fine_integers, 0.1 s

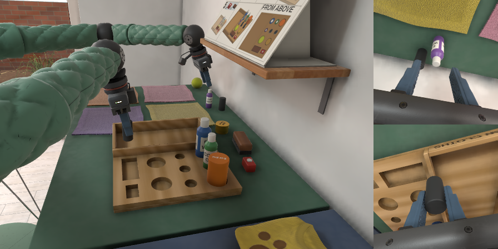R 606 -208 114, 20 0 -98, 1 100 0, 29. L 972 168 126, 34 -1 -94, 1 100 0, 49. Base. Camera 587 -893 460, 25 86 -44, 97 -25 4
60556,-20753,11367,101,29407,45,2889,97199,16843,12633,101,27908,-82,4917,0,0,0

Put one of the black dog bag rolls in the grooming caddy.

64365,-23829,11293,111,29347,-4,2214,97210,16828,12604,97,27916,-99,4917,-3,-8,-7
